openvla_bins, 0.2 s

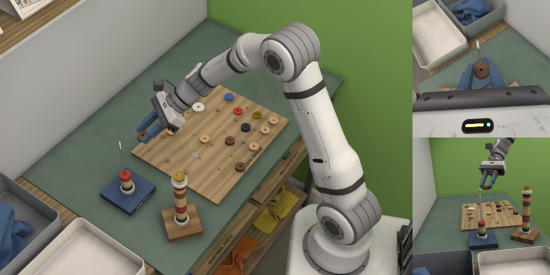R -171 -10 1506, -71 63 31, -37 -71 60, 30. Base. Camera 2175, 0 -65 -76

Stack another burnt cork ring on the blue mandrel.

107 124 108 129 124 124 0 128 128 128
